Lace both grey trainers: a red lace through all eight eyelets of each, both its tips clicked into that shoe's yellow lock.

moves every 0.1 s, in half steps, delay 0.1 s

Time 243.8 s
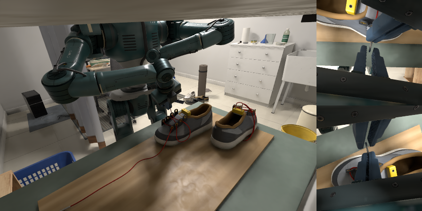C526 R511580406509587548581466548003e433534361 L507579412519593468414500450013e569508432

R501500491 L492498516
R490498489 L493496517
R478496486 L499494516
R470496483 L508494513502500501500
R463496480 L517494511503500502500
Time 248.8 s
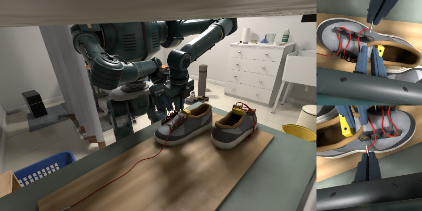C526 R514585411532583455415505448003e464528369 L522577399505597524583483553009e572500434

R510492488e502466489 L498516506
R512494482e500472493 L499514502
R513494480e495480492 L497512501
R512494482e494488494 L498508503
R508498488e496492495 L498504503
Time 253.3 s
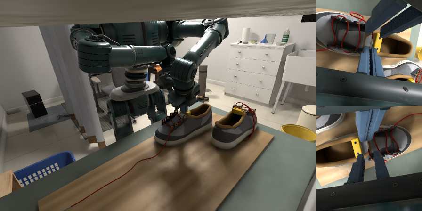C526 R521575400519593468413500450016e460515364 L525576393509588547581466547003e561505426

R506506487
R504502493
hold
hold
R500500500500500500488
hold
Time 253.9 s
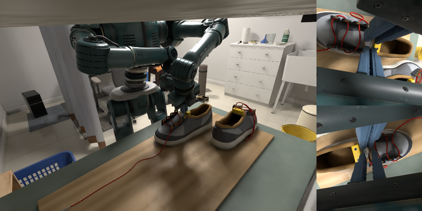C526 R522577398519593468413500450013e459515363 L525576393509588547581466547003e561505426

hold
hold
hold
hold
L500500500500500500510
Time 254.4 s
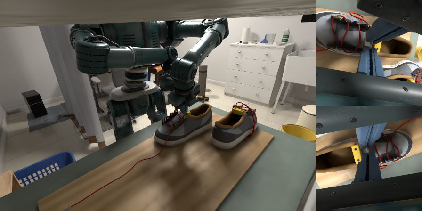C526 R522577398519593468413500450003e459515363 L525576393509588547581466547003e561505426

L500500500500500500509
hold
hold
hold
L503496495
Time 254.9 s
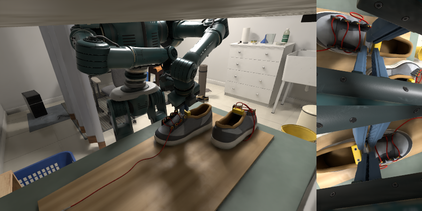C526 R522577398519593468413500450003e459515363 L525576393509588547581466547012e561505426

L506492487
R500500500511500498500 L509494482
R503502499525500495500 L511498483
R502504497530502494500 L510502480502500508500
R502506497525502495500 L511506479501498517500
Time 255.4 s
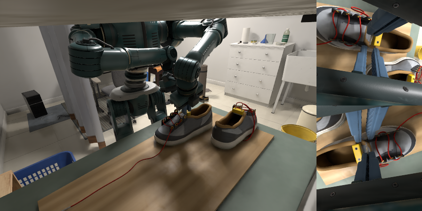C526 R522577398521596479413508451003e455517362 L527575389508588547582467547012e559505425

R504506498517500497500 L510508485500496522500
R503506499508500498500 L508510491500498522500
R500506500506500499500 L504510493500498522500
R500506500 L502510494501498520500
R500510500503500499500 L501520498500496522500
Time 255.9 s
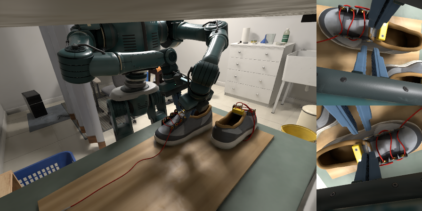C526 R523579397523597491414516452003e448520360 L529577386489587549586483549012e561510427

R500516500 L498528503501496524500
R500514500 L498522506501498517500
hold
L497500501
L498500499500500500500
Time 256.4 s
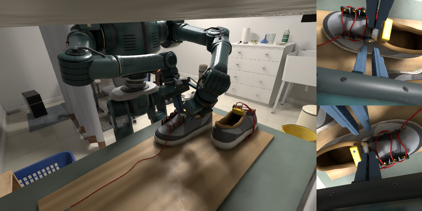C526 R523581397523597492414517453003e448521360 L529581386476584549586495550012e564515429

hold
hold
hold
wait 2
R499500497 L499502502
R501500496 L498502503
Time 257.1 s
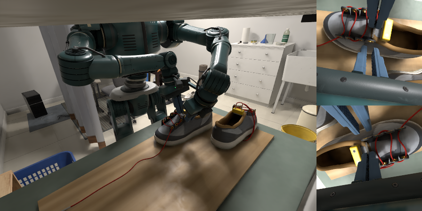C526 R523581397523597492414517453003e448521360 L529581386476584549586495550012e563516429

R505502489 L498504503
R509504482 L498504503
R511506479 L497504505
R512504482 L497504505
R508502488
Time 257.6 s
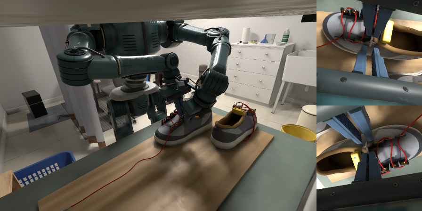C526 R525582393523597492414517453003e447521360 L528582387476584549586495550012e564516429

hold
hold
L500500500502500501488
hold
L498500499500500500500
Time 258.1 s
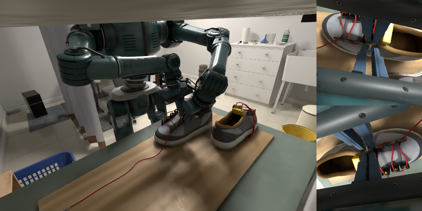C526 R525582392523597492414517452003e447521360 L528583388476584549586495550008e564516429

L500500500
hold
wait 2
R500500500500500500510
hold
hold
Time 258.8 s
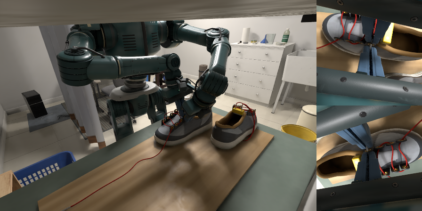C526 R525582392523597492414517452004e447521360 L528583388476584549586495550003e564516429

hold
R500498500 L501502498
R498488503 L505504492
R497478505 L509504487
R497476505 L511504483
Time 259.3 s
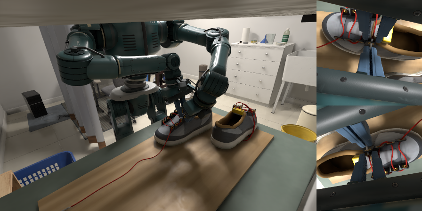C526 R525581393523597492414517452013e447521360 L529583387476584549586495550003e563516429

R498480503 L513504480
R501484503 L514502475
R503488499498500499507 L514498475
R502490497494502494500 L510494485497500501500
R504492493490506489500 L505492492495500504500
